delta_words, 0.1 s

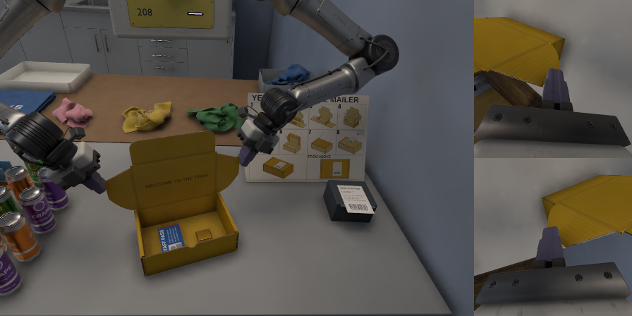R -300 481 527, 46 87 17, 82 -49 30, 0. L 44 479 653, -47 87 -17, 81 49 31, 0. Base. Camera 664, 3 59 81, 100 -6 0

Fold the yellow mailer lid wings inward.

R right 14 up 1 near 14 tipaway 0 L left 1 near 20 tipaway 0 B500500500
